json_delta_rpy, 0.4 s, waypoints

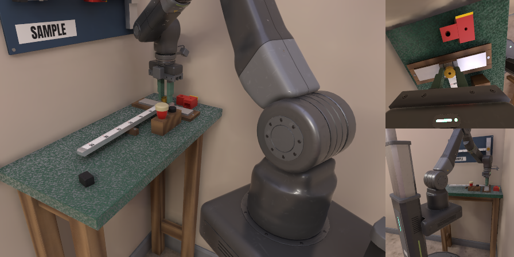R 620 -42 897, 0 0 -100, -94 -33 0, 27. Base. Camera -177 396 1241, 73 -51 -45, -55 -83 5

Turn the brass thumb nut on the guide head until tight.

{"arm": {"position": {"x": 0.1, "y": 0.4, "z": 0.3}, "rotation": {"roll": 0.1, "pitch": 0.1, "yaw": -55.1}, "grip": 0.14}}
